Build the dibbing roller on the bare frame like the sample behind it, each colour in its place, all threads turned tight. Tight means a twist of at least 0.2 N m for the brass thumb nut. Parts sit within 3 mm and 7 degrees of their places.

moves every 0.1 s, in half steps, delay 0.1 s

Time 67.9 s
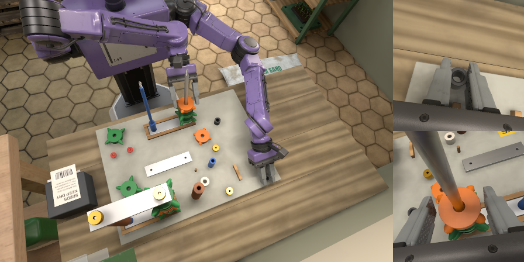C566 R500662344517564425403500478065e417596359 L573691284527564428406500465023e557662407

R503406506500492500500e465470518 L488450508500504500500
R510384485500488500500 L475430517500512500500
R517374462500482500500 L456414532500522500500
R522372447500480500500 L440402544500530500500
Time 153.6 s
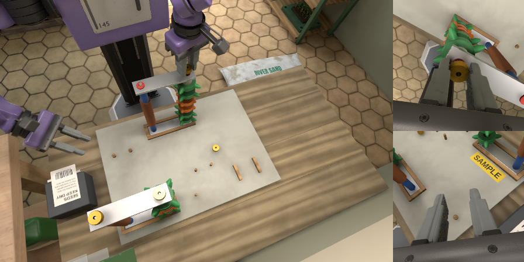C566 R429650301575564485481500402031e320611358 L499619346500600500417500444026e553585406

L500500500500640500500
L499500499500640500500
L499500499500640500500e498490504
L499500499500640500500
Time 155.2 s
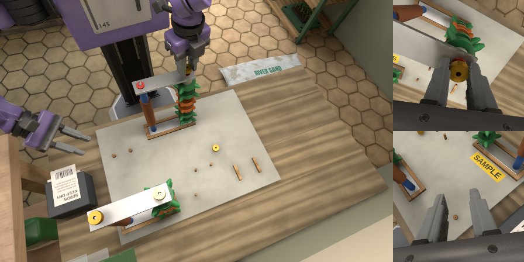C566 R429650301575564485481500402031e320611358 L499619346500600500586500552026e551576411

L500500500500518500500
hold
hold
hold
L499500501500454500510
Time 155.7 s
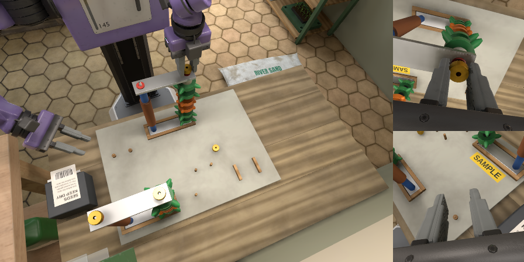C566 R429650301575564485481500402031e320611358 L499619346500600500592500539026e551576411

L499500501501408501500
L499500501501372501500
L500500500500360500500
L500500500500356500500e506514495
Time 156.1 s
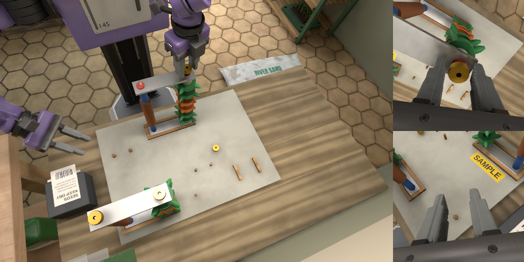C566 R429650301575564485481500402031e320611358 L499619346500600500570500571036e551576411

L500500500500354500500
L500500500500354500500
L500500500500356500500
L500500500500356500500
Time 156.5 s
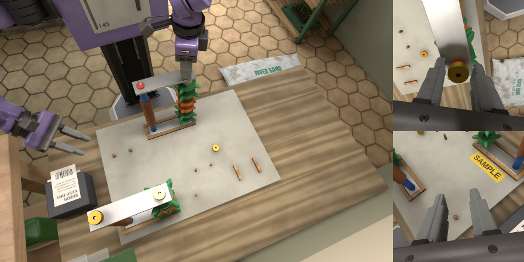C566 R429650301575564485481500402031e320611358 L499619346500600500495500600036e552578410

L500500500500356500500e505518493
L500500500500354500500
L500500500500354500500
L500500500500354500500
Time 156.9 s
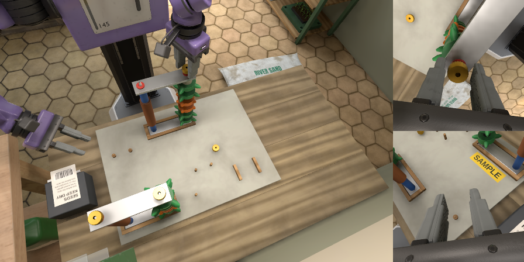C566 R429650301575564485481500402031e320611358 L499619346500600500423500564036e552581409

L500500503500356500500
L501500501500356500500
L500500500500356500500e503520489
L500500500501354501500
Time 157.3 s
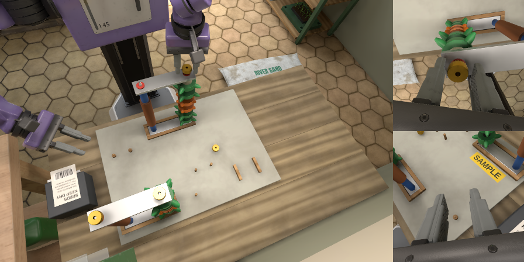C566 R429650301575564485481500402031e320611358 L499619346500600500401500486036e553583408

L500500500501356501500
L500500500503356500500
L500500500501356499500
L500500500501354499500
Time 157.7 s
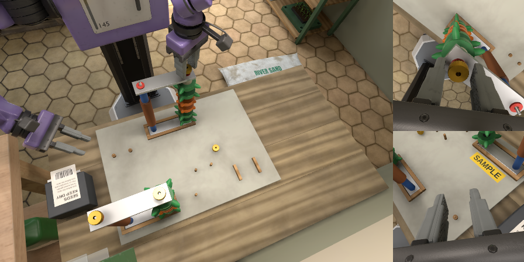C566 R429650301575564485481500402031e320611358 L499619346499600500444500417036e553587406

L500502500500354500500
L500500500500356500500e502530487
L500500500500356500500
L500500500501356501500
